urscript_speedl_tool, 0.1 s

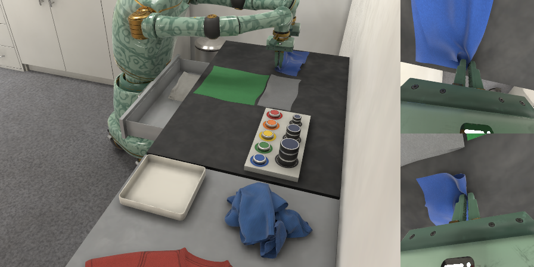R 341 759 1483, 4 100 -2, -94 5 33, 6. L 402 758 1644, 6 100 -1, -94 6 33, 8. Base. Camera 1553, 0 61 79, 100 0 0

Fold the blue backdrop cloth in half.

speedl(in_tool([0.000, 0.000, 0.000, 0.00, 0.00, 0.00]), a=5) # right
rq_move(242) # right
speedl(in_tool([0.000, 0.000, 0.000, 0.00, 0.00, 0.00]), a=5) # left
rq_move(241) # left
set_base([0.000, 0.000, 0.00])
